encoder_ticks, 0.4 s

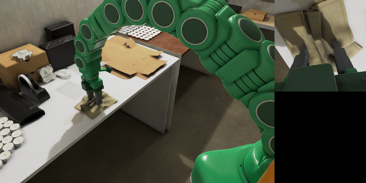R joints -42 20 -4 17 5 18 -85, 548 520 774, -1 -1 -100, 76 65 -1, 51. Camera -197 413 1398, 78 -9 -62, -12 -99 1
1570,2270,2006,2239,2100,2256,1079,51

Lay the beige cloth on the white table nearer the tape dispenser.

1572,2250,2005,2230,2101,2288,1081,94
